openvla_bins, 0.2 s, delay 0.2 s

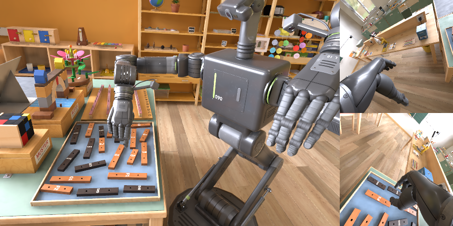R -144 92 737, -6 89 45, 4 45 -89, 16, tips 15 25 124, 15 68 125, 6 43 74, -10 40 66, -22 39 59. L 214 31 387, -7 89 44, 76 -24 60, 96, tips 15 12 123, 21 -106 124, 4 -106 125, -13 -107 122, -28 -104 102. Base. Camera 586, 7 -90 -44

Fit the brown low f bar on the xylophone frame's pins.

127 137 132 128 126 127 43 128 128 128 128 128 128 128 128 128 128 128 128 128 128 128 128 128 128 128 128 128 255 128 128 128 128 128 128 128 128 128 128 128 128 128 128 128 128 128 128
